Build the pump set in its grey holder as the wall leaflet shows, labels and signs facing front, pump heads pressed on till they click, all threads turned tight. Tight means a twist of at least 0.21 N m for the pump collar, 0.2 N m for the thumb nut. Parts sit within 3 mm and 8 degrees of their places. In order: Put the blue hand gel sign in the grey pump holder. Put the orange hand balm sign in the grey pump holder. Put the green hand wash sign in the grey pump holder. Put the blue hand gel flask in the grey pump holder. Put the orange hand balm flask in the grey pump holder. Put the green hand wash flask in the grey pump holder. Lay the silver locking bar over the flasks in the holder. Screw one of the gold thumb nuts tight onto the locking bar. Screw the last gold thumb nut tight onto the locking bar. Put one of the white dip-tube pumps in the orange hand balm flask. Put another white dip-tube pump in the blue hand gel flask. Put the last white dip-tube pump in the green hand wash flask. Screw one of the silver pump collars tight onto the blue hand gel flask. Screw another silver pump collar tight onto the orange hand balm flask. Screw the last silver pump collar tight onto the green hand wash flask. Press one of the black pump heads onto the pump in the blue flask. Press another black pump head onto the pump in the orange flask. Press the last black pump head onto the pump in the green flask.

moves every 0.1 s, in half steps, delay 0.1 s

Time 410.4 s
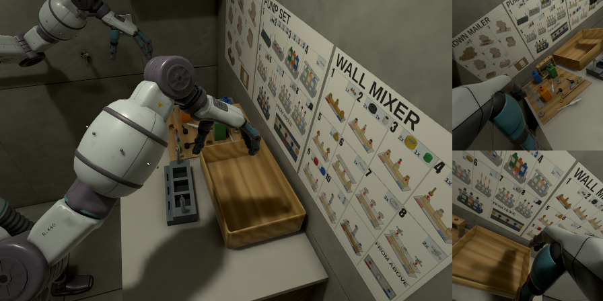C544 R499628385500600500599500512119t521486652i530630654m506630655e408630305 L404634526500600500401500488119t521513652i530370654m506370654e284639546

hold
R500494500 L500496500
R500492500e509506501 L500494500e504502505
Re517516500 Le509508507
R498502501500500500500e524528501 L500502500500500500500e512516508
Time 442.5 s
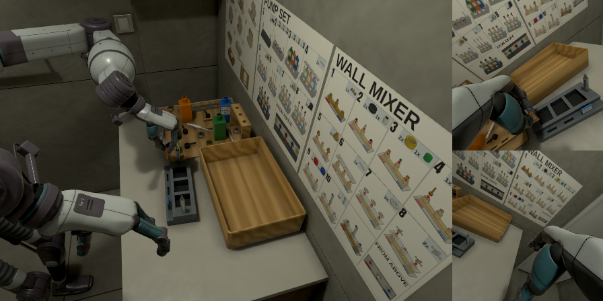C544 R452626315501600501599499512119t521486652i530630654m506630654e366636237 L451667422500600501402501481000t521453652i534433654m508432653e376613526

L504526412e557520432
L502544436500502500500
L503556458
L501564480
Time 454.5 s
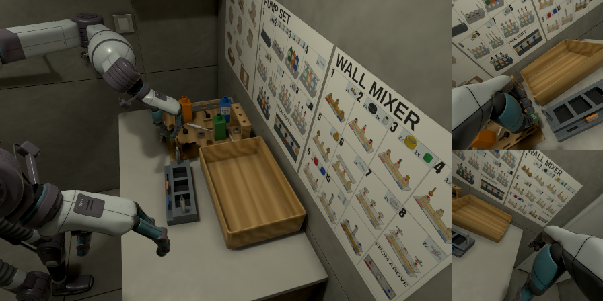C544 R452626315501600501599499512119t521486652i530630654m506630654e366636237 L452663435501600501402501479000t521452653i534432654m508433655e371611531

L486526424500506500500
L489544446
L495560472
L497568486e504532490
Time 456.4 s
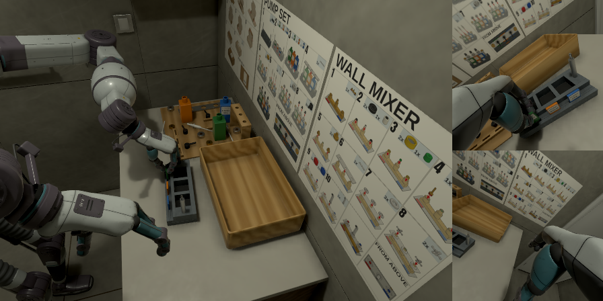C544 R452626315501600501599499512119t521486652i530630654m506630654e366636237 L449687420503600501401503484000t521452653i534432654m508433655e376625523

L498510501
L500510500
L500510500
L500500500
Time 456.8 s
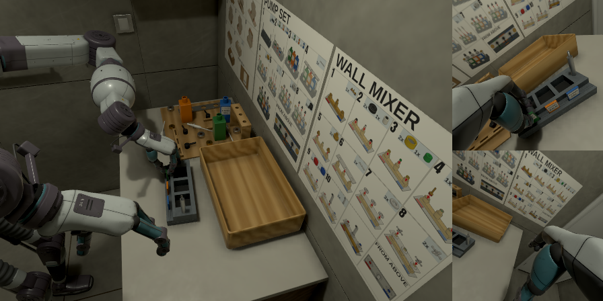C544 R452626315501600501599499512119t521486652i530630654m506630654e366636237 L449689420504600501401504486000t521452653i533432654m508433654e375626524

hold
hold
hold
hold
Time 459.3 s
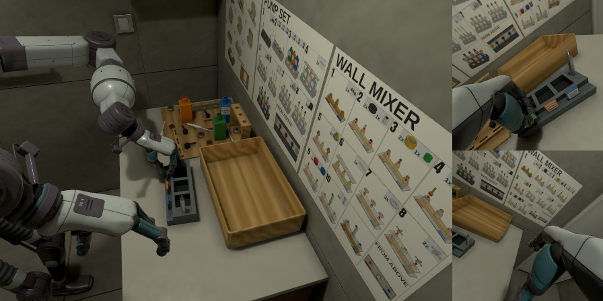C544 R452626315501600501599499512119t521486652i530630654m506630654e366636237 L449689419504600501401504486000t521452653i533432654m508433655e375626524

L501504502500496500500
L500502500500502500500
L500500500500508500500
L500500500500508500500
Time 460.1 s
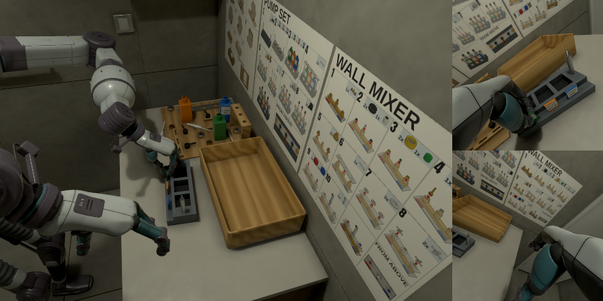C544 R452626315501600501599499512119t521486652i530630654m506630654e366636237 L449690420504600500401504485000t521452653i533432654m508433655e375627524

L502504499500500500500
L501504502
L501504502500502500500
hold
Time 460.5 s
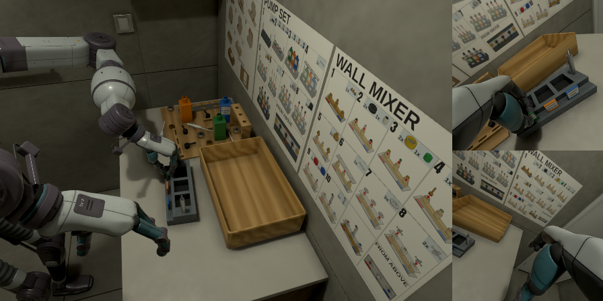C544 R452626315501600501599499512119t521486652i530630654m506630654e366636237 L449690420504600500401504485000t521452653i533432654m508433655e375627523

hold
hold
Lt501488496i499507498m500506497
Lt500499500i500501500m500501500
Lt500501500i500499500m500499500
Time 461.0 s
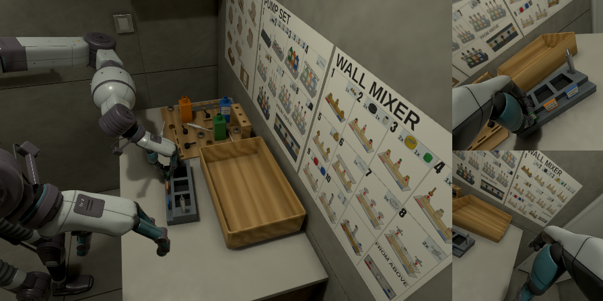C544 R452626315501600501599499512119t521486652i530630654m506630654e366636237 L449691419504600500401504486000t521452653i533431654m508432655e375627524

hold
Lt500500499i500499499m500499499
Lt500500499i500499500
Lt500504500i500495500m500496500
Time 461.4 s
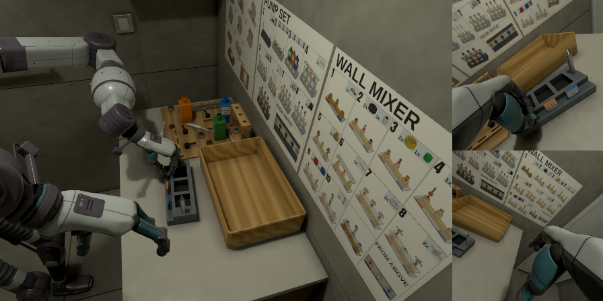C544 R452626315501600501599499512119t521486652i530630654m506630654e366636237 L449691419504600500401504486004t521454653i533430654m508430655e375627524

Lt500506500i500494500m500493500
Li500495500m500495500
Lt500502500i500499500
Lm501500500
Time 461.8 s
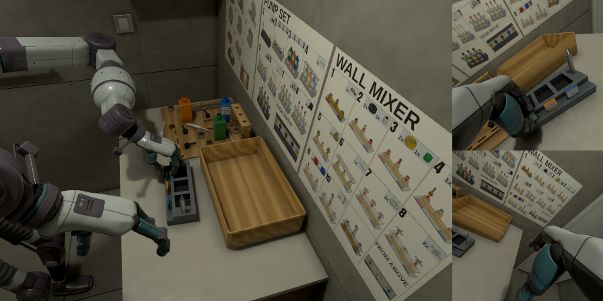C544 R452626315501600501599499512119t521486652i530630654m506630654e366636237 L449691419504600500401504486014t521459653i533425654m509425655e375627524

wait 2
L500486500
L500470500
L500450500e506472504
L497444499e506466504
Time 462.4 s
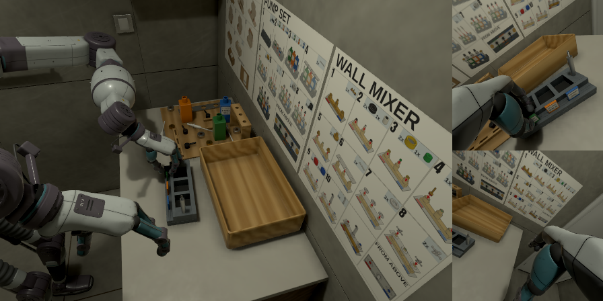C544 R452626315501600501599499512119t521486652i530630654m506630654e366636237 L449687419504600500401504486014t521459653i533425654m509425655e375625524

L500448500
L500464500
L500484500
hold
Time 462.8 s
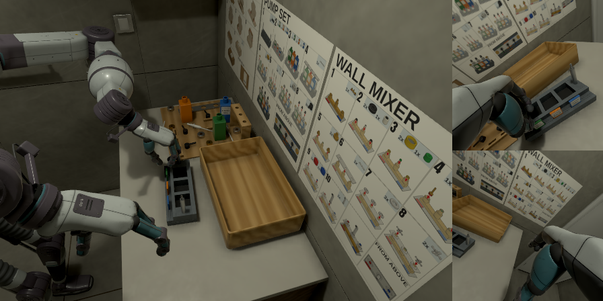C544 R452626315501600501599499512119t521486652i530630654m506630654e366636237 L449678419504600500401504486014t521459653i533425654m509425655e376621524

L500498500
hold
hold
Lt500506502i500492503m499504497
Lt500522503i498474504m498516482
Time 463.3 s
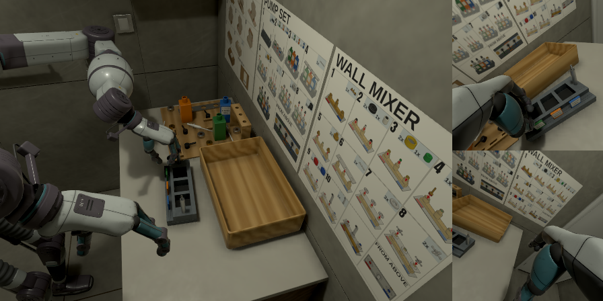C544 R452626315501600501599499512119t521486652i530630654m506630654e366636237 L449677419504600500401504486014t521459653i533425654m509425654e376621524

Lt500540502i493462502m498522460
Lt501545498i493457497m499514450
Lt501534496i491470495m501503461
Lm501499479
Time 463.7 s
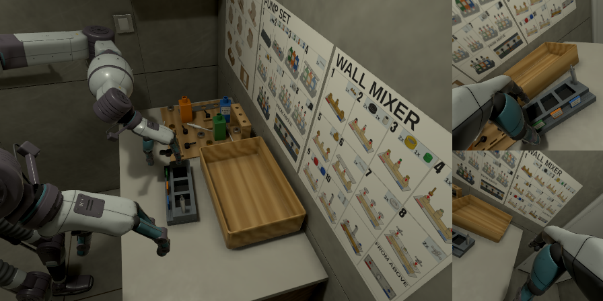C544 R452626315501600501599499512119t521486652i530630654m506630654e366636237 L449677419504600500401504486069t521502655i527380656m507447607e376621524

Lt500507498i496495498m501500491
hold
L502498499t499498500i499501500
L503488501t500496501i500504501
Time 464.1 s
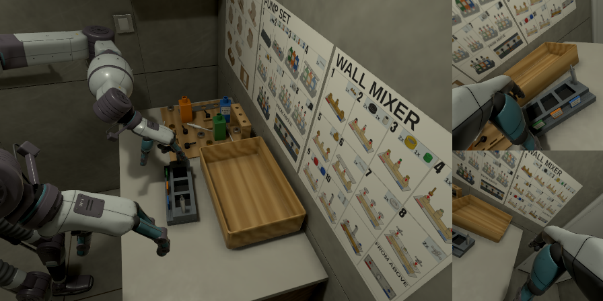C544 R452626315501600501599499512119t521486652i530630654m506630654e366636237 L449677419504600500401504486085t522513652i522371653m508446593e376621524

L505478507t500496501i500504501
L513476527500496500500t500494501i500505501
L526482548500490500500t500494501i500507501
L538486569500488500500t500495500i500507501e476482527
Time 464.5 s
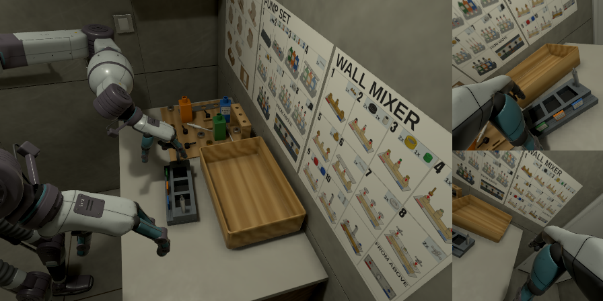C544 R452626314501600501599499512119t521486652i530630654m506630654e366636237 L451673423504600501401504484075t522507653i522377654m508446593e374618527

L544488577500486500500t500496500i500506500e474480528
L546488583500486500500e473484528
L545488581498486501500t500496500i500504500e475488523
L546490583500486500500t500496500i500503500e476488520
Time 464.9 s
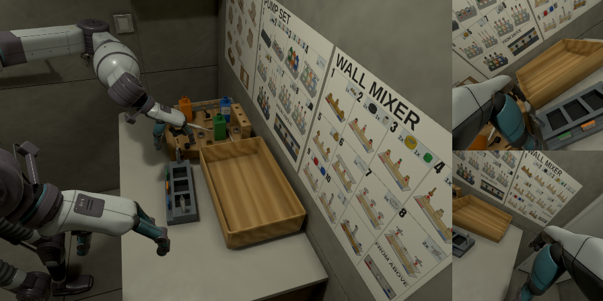C544 R452626315501600501599499512119t521486652i530630654m506630654e366636237 L460671439504600501403504475067t522502654i522384655m508446593e369615532

L545488581500484500500i500505500e481490516
L546488583500484500500t500497500e483490516
L544490582500486500500t500497500i500505500e484492515
L546486583500486500500t500497500e487488512
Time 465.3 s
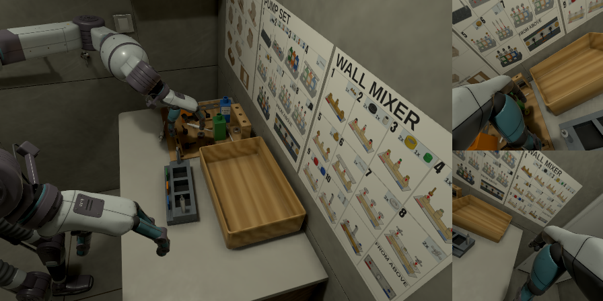C544 R452626315501600501599499512119t521486652i530630654m506630654e366636237 L469669456502600501407503464060t522497654i522389655m508446593e365613535

L546488583500486500500t500495500i500505500e490490508
L546488583500486500500t499497500i499504500e491492506
L545490581502486499500t499496500i499505500e495494504
L545490581501484497500t500497500i500504500e499492503
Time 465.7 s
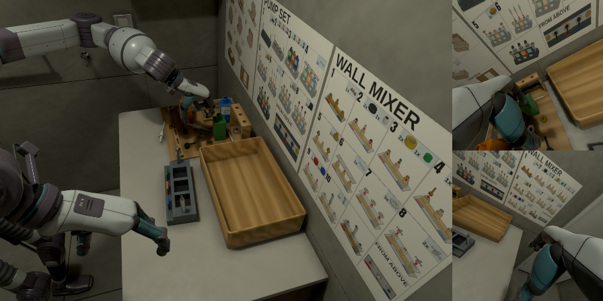C544 R452626315501600501599499512119t521486652i530630654m506630654e366636237 L479666473502600501411502455053t521493654i521395655m508446593e364611536

L545492581499484498500t500495500i500505500
L546486583500486500500t500493500i500504500
L546486583502486499500t500496500i500505500
L545488581502486499500t500497500i500504500
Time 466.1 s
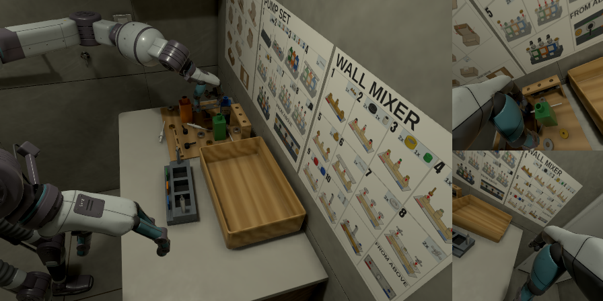C544 R452626315501600501599499512119t521486652i530630654m506630654e366636237 L488664490501600501416501446044t521487654i521400655m508446593e364610536

L547490580500486500500t500496500i500505500e513490490
L547488580500486500500i500504500e515488490
L545490579501486497500t500495500i500505500e517492489
L535508566502488499500t500496500i500504500e514502488
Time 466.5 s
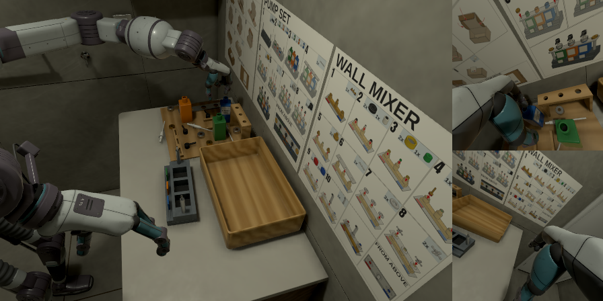C544 R452626315501600501599499512119t521486652i530630654m506630654e366636237 L498661507501600500422501438037t521483654i521405655m508446593e368608534

L528518549501490497500t500495500i500505500
L516526528t500496500i500504500
L504530509502498499500t500496500
L500518500t500495500i500502500
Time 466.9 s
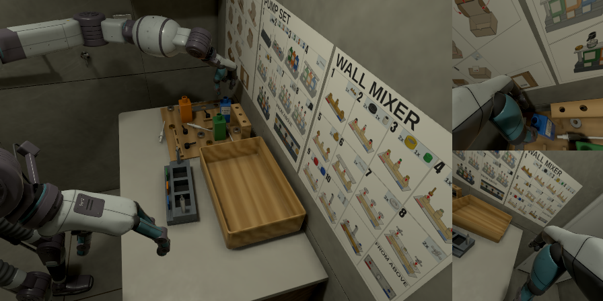C544 R452626315501600501599499512119t521486652i530630654m506630654e366636237 L502665515501600500425501433031t521479654i522410655m508446593e369610532

Lt500495500
Lt501495499i501506499
Lt500499500i500502500
Lt500497500i500502500
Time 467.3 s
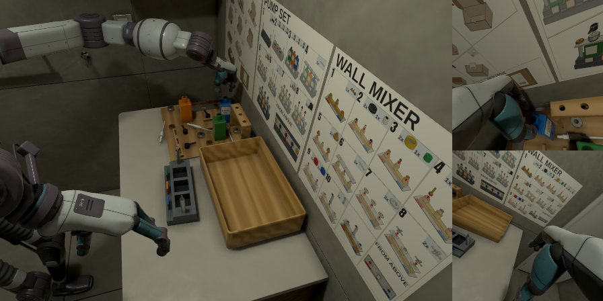C544 R452626315501600501599499512119t521486652i530630654m506630654e366636237 L502667515501600501425502433022t521472653i522414654m508446593e370611532

Lt500494499i500505499m500500499
Lt500499500i500501500m500500501
Lt500499500i500499500m500500501
Lt500502501m500500501
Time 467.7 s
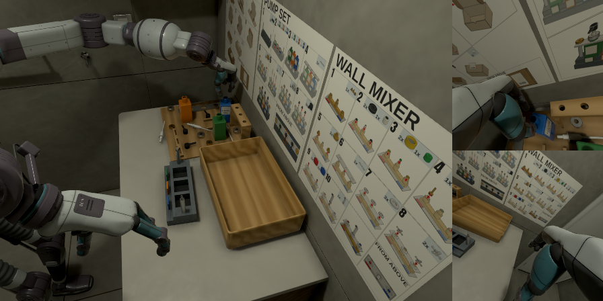C544 R452626315501600501599499512119t521486652i530630654m506630654e366636237 L502667515501600501425502433020t521470653i523414655m508446593e370611532

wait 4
L500512500
L502522499
L502530499501500502500
L502528499
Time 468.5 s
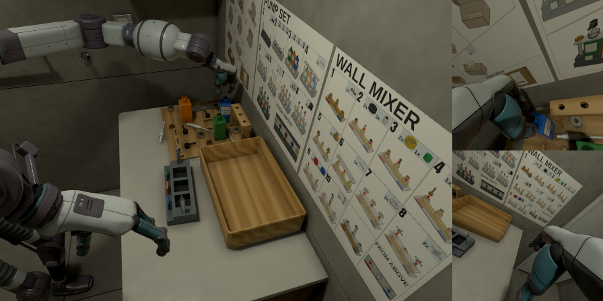C544 R452626315501600501599499512119t521486652i530630654m506630654e366636237 L502669515501600501425502433021t521471654i523414655m508446593e370612532

L500528500
L500522500
L500512500
hold
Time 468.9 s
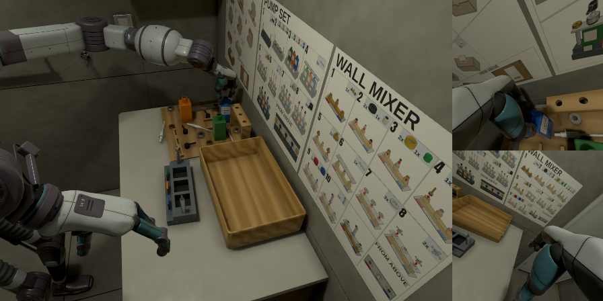C544 R452626315501600501599499512119t521486652i530630654m506630654e366636237 L503675515500600501425501434021t521471654i523414655m508446593e370614531

hold
hold
Lt500494499i500503500
Lt500493499i500504500
Li500504500
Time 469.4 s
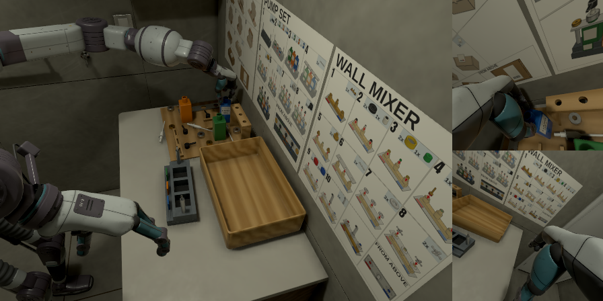C544 R452626315501600501599499512119t521486652i530630654m506630654e366636237 L503675515500600501425501434016t521467653i523416655m508446593e370614531

Lt500496500i500504500
Li501504500
Lt500498500i501504500
Lt500497500i501504500
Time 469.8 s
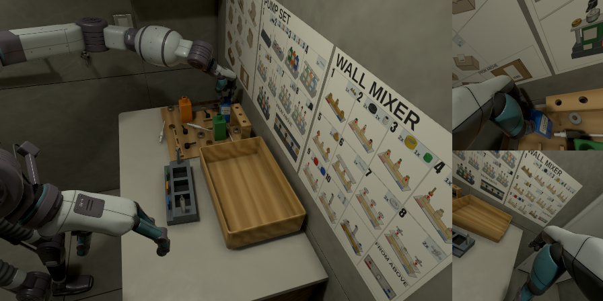C544 R452626315501600501599499512119t521486652i530630654m506630654e366636237 L503675515500600501425501434010t522463653i524420655m508446593e370614531

Lt500496500i500504500
Lt500497499i500503499
Lt501489496i501512496m500500497
Lt502480493i503520493m500501496
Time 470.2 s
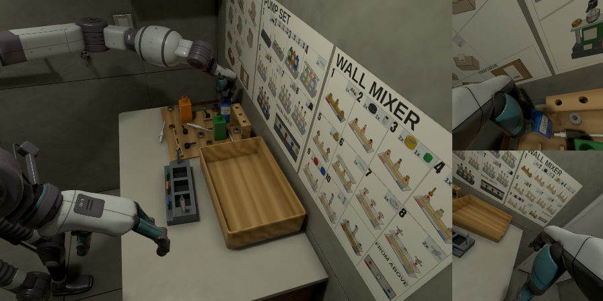C544 R452626315501600501599499512119t521486652i530630654m506630654e366636237 L503675515500600501425501433007t521462653i523422654m508446593e370614531

Lt502478493i503521493
Lm500500496
Lm500500496
Lm500500496
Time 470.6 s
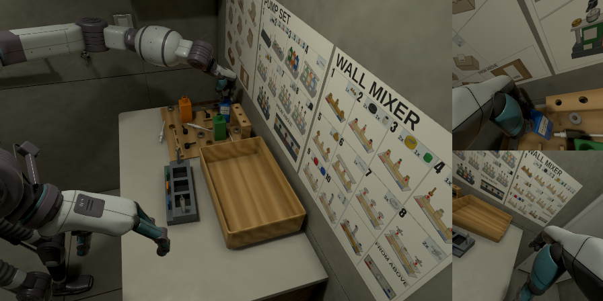C544 R452626315501600501599499512119t521486652i530630654m506630654e366636237 L503675515500600501425501434006t520461652i524423654m509446587e370614531

Lm500500496
hold
L500492500t504479493m500500496
L500478500e501484502
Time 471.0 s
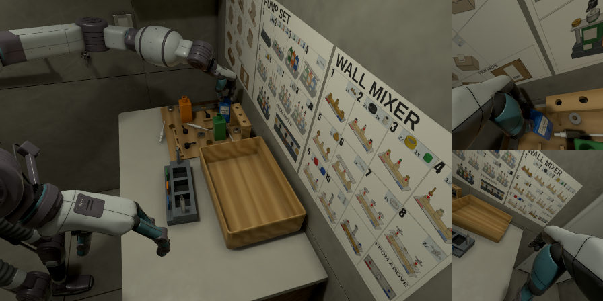C544 R452626315501600501599499512119t521486652i530630654m506630654e366636237 L503675515500600501425501434006t520461652i524423654m509446584e370614531

L500456500m500500497
L500432500
L499414498m500499498
L499400498e503458503
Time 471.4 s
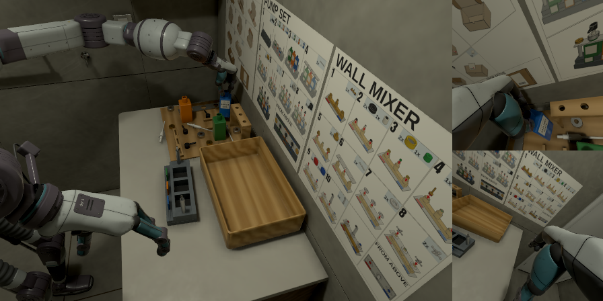C544 R452626315501600501599499512119t521486652i530630654m506630654e366636237 L503662515501600501425502433006t521460652i524423654m509446580e370609532

L499394496e504454500
L498390494498502501500e506454500
L495396478498508501500e504460499
L488412455501514502500e500468500
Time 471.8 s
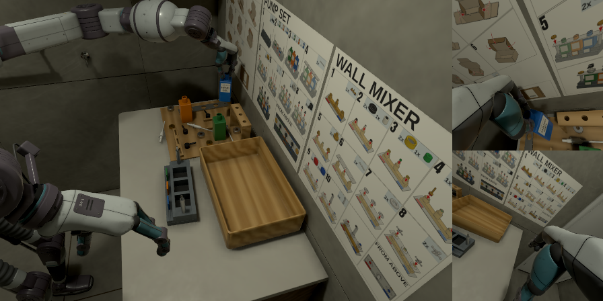C544 R452626315501600501599499512119t521486652i530630654m506630654e366636237 L502640514501600501424501435006t521460652i524423654m509445579e371600532

L480436428500524500500e497478503
L473468407500530500500e492490507
L470490398500534500500e493500505
L469500396500534500500e495504504
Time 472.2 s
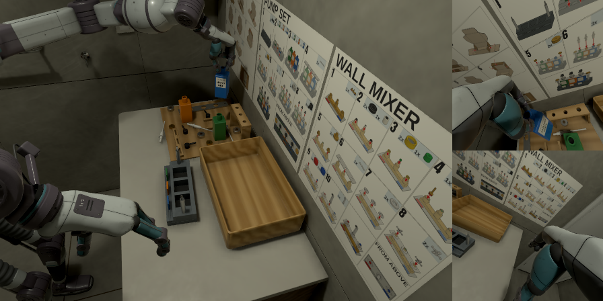C544 R452626315501600501599499512119t521486652i530630654m506630654e366636237 L497632496501600502413502451006t521460652i524423654m509445579e369597533

L469500396498534501500e496504501
L469508396498534501500e502508499
L470502393498536501500e505506496
L470506393498536501500e509506494
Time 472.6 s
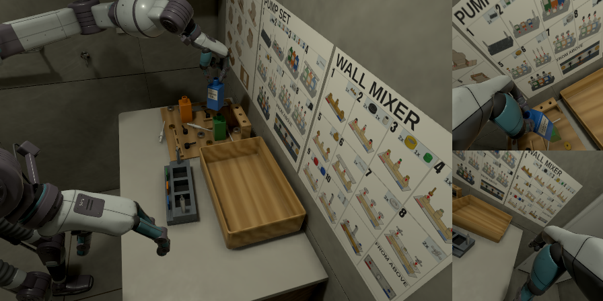C544 R452626315501600501599499512119t521486652i530630654m506630654e366636237 L492632477502600502404502470006t521460652i524423654m509445579e369598533

L470504393498536501500e511506491
L471504395498534501500e514506488
L471504395498534501500e517506484
L468504394498534501500e519506484
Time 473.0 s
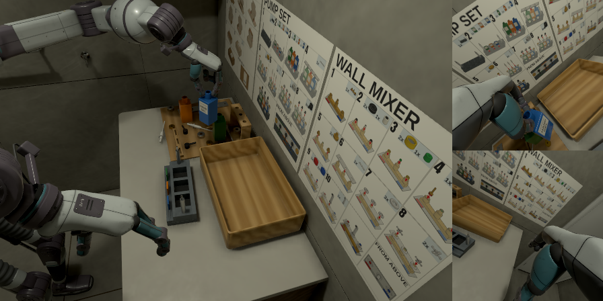C544 R452626315501600501599499512119t521486652i530630654m506630654e366636237 L485633456502600501400502495006t521460652i524423654m509445579e372599531

L468506394498536501500e522508480
L470502393497536499500e525506477
L471502395497534499500e528504474
L471504395498534501500e531506470
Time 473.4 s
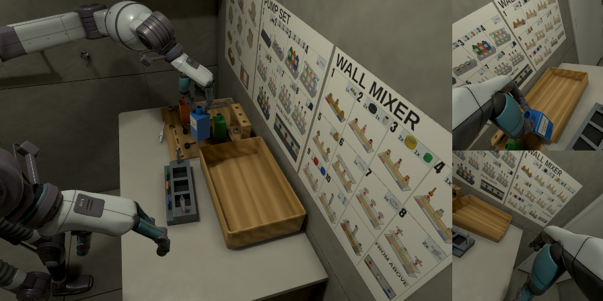C544 R452626315501600501599499512119t521486652i530630654m506630654e366636237 L478634431503600500403502523006t521460652i524423654m509445579e378600526

L471504395498534501500e533506465
L470502393498536501500e534506462
L471502395499536498500e536506460
L469504396499534498500t505480494m500499499e537508457
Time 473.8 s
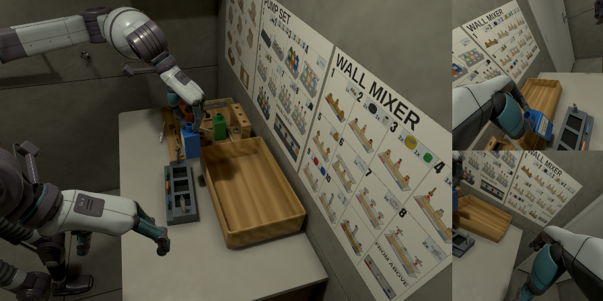C544 R452626315501600501599499512119t521486652i530630654m506630654e366636237 L472634409503600500412502547006t521460652i524423654m509445579e385601518

L471504402498532501500e535506458
L476506413498528501500
L484514439498520501500
L490522470498510501500
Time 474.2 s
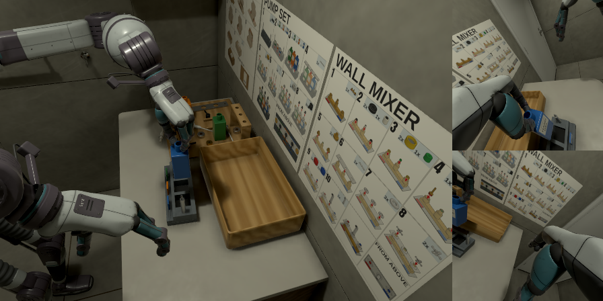C544 R452626315501600501599499512119t521486652i530630654m506630654e366636237 L467635393503600500422502562007t522461652i524423654m509444578e391602511

L496522491498504501500
hold
hold
hold
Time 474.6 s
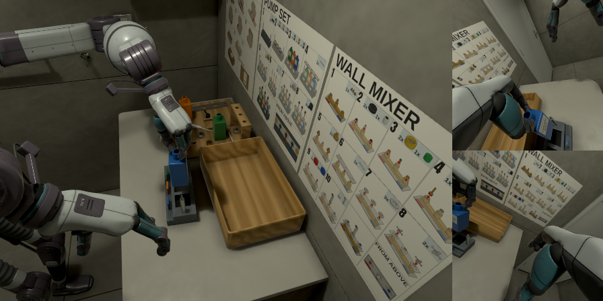C544 R452626315501600501599499512119t521486652i530630654m506630654e366636237 L467639390502600499424503564007t522461652i524423654m509444578e392604509

hold
hold
hold
hold
L498506501502496499500
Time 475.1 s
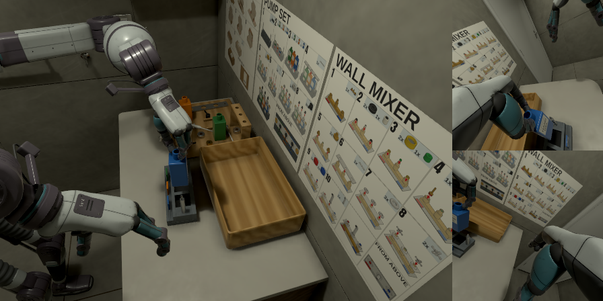C544 R452626315501600501599499512119t521486652i530630654m506630654e366636237 L467639390502600499423503564007t522461652i524423654m509444578e392604509

L496514501501492497500
L496532501501492497500
L499548503
L499564503500498500500e494526502
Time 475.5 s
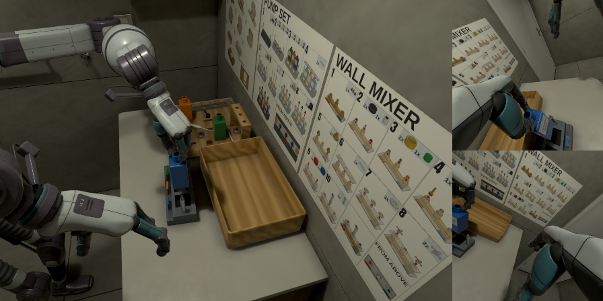C544 R452626315501600501599499512119t521486652i530630654m506630654e366636237 L466643391504600499421503561007t522461652i524423654m509444578e391606510

L501568502
L500568500
L499566498t502480494
L499548498
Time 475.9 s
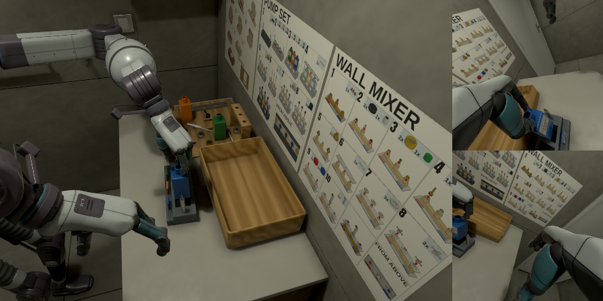C544 R452626315501600501599499512119t521486652i530630654m506630654e366636237 L466658391503600499420503560007t522461653i524423654m509444578e390614510

L500532500
L498518501
hold
hold
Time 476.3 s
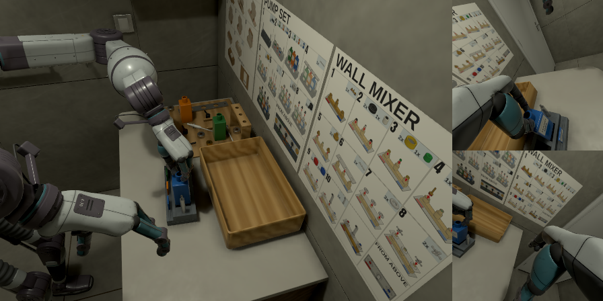C544 R452626315501600501599499512119t521486652i530630654m506630654e366636237 L466663391504600499420503560007t521460653i524423654m509444578e389617510

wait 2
L502500499500498500500
L502504499501494502500
L499508498
L499512498
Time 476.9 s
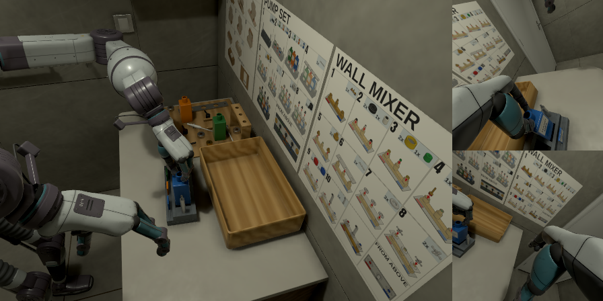C544 R452626315501600501599499512119t521486652i530630654m506630654e366636237 L466664391503600500419503558007t521460653i524423654m509444578e390617510

L500512500500498500500
L500512500e501500502
L500510500
L500510500
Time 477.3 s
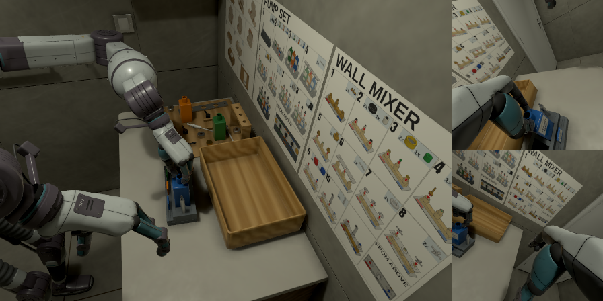C544 R452626315501600501599499512119t521486652i530630654m506630654e366637237 L466666390503600500418502558007t521460653i524423654m509444578e390618510

L500508500
L500510500
L500512500
L500512500
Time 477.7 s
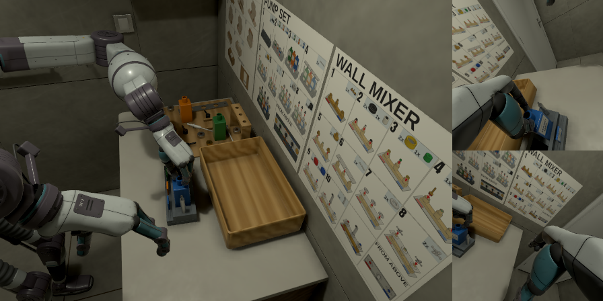C544 R452626315501600501599499512119t521486652i530630654m506630654e366636237 L466668390503600500418503558007t521460653i524423654m509444578e390619510

L500512500
L500510500
L500510500
L500510500
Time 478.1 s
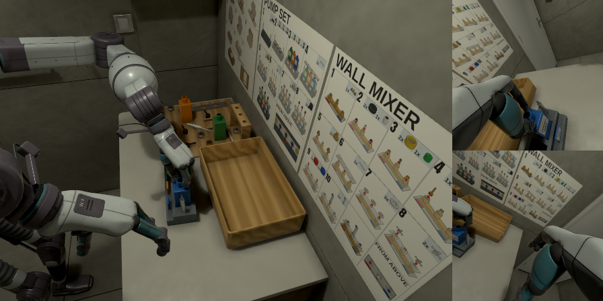C544 R452626315501600501599499512119t521486652i530630654m506630654e366636237 L466671390503600499418503558007t521460653i524423654m509444578e389620510

L500510500
L500512500
hold
L500504500
